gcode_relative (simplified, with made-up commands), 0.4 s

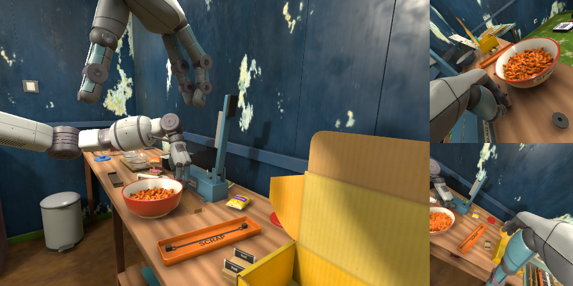R 578 -352 359, 0 0 -100, 100 0 0, 119, tips 21 -14 152, 30 130 154, 6 130 155. L 830 57 31, 0 -1 -100, 6 100 -1, 0, tips 22 -49 153, 34 -66 155, 10 -68 154. Base. Camera 472 -652 345, 58 79 -18, 81 -59 2

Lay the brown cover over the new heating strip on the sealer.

T2 G91 G1 X0.5 Y-1.5 Z19.5
